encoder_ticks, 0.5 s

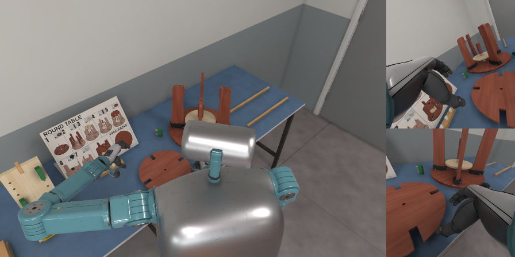R joints 18 13 -48 119 -16 -78 92, 453 -18 53, 26 51 -82, 88 -48 -2, 75, tips 15 2 124, 21 92 125, 4 92 125. L joints 33 90 -45 123 52 -5 45, 489 295 203, 34 -42 -84, -85 25 -47, 75, tips 15 -1 125, 21 -91 126, 4 -92 126. Torso joints 256. Base. Camera -405 181 1216, 70 -16 -70, -21 -98 2
2253,2199,1504,3398,1866,1166,3091,75,15,2,124,21,92,125,4,92,125,2427,3074,1538,3445,2640,1986,2555,75,15,-1,125,21,-91,126,4,-92,126,256,0,0,2048

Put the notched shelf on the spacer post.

2253,2199,1504,3402,1866,1163,3090,75,15,2,124,21,92,125,4,91,126,2468,2758,1659,3241,2950,1602,2200,75,15,-1,125,21,-91,126,4,-91,126,255,0,0,2048
